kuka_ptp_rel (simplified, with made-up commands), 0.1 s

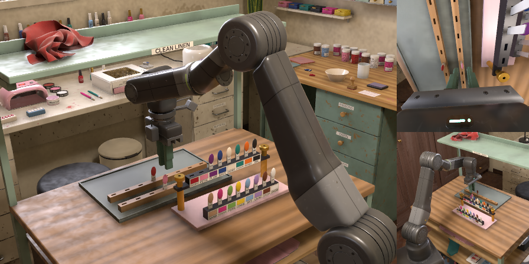R joints -29 42 66 0 72 103, 596 222 107, 0 -1 -100, -96 -28 0, 19. Torso joints 406. Base. Camera -573 523 706, 87 -29 -39, -33 -94 -3

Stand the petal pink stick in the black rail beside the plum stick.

PTP_REL {A1 -0.06, A2 0.27, A3 0.33, A4 0.00, A5 -0.60, A6 0.06}
